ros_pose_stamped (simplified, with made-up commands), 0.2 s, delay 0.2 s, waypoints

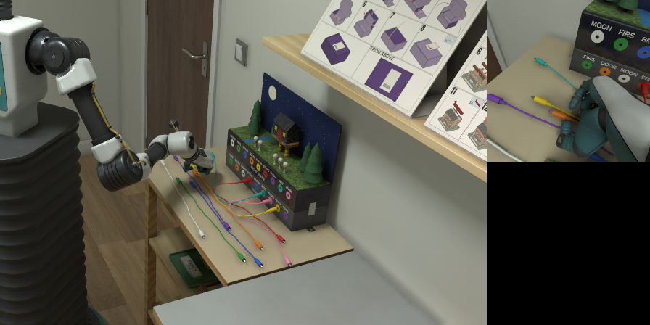R 416 -403 29, 28 34 -90, 77 -64 0, 11, tips 17 28 106, 18 65 108, 6 43 74, -10 40 66, -21 39 60. Base. Camera -1310 -1098 1067, 84 25 -47, 33 -94 8
pose: {position: {x: 0.4160, y: -0.4030, z: 0.0293}, orientation: {x: -0.883, y: -0.413, z: -0.205, w: 0.094}}
gripper: {position: 0.0112}
thumb: {thumb_x: 0.0172, thumb_y: 0.0282, thumb_z: 0.1064}
index: {index_x: 0.0177, index_y: 0.0653, index_z: 0.1080}
middle: {middle_x: 0.0062, middle_y: 0.0435, middle_z: 0.0744}
ring: {ring_x: -0.0096, ring_y: 0.0403, ring_z: 0.0657}
little: {little_x: -0.0210, little_y: 0.0388, little_z: 0.0596}
base: {forward: 0.0000, left: 0.0000, turn_left: 0.000}

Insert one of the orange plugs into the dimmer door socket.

pose: {position: {x: 0.4186, y: -0.4042, z: 0.0293}, orientation: {x: -0.883, y: -0.412, z: -0.204, w: 0.094}}
gripper: {position: 0.0114}
thumb: {thumb_x: 0.0178, thumb_y: 0.0287, thumb_z: 0.1062}
index: {index_x: 0.0181, index_y: 0.0646, index_z: 0.1084}
middle: {middle_x: 0.0062, middle_y: 0.0435, middle_z: 0.0745}
ring: {ring_x: -0.0096, ring_y: 0.0403, ring_z: 0.0658}
little: {little_x: -0.0208, little_y: 0.0388, little_z: 0.0596}
base: {forward: 0.0000, left: -0.0001, turn_left: 0.000}
